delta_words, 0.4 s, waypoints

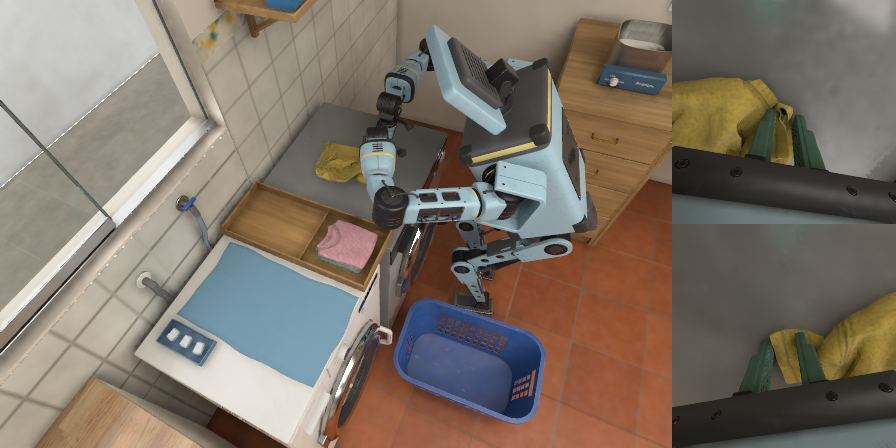R 97 1159 1173, 0 100 0, -28 0 -96, 27. L 47 1153 1002, 0 100 1, -28 1 -96, 20. Base. Camera 2023, -8 82 57, 100 10 0

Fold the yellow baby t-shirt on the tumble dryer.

R down 2 tipaway 0 close 10 L left 1 near 1 tipaway 0 close 10 B500500500
